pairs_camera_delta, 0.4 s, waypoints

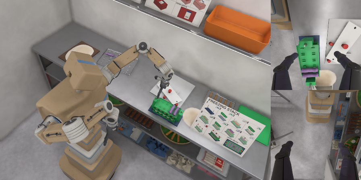R -146 279 1264, -9 62 78, 52 -63 57, 126, tips 0 -74 146, 0 74 147. L 208 18 1599, -9 62 78, 53 -63 56, 104, tips 0 61 146, 0 -60 146. Base. Camera 1414, 9 -62 -78

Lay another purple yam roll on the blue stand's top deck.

R: position x=-1 y=+0 z=+0 | L: position x=-1 y=+0 z=-1 grip=+1 thumb thumb_x=+0 thumb_y=+0 thumb_z=+0 index index_x=+0 index_y=+0 index_z=+0 | base forward=-115 left=+36 turn_left=-0.1
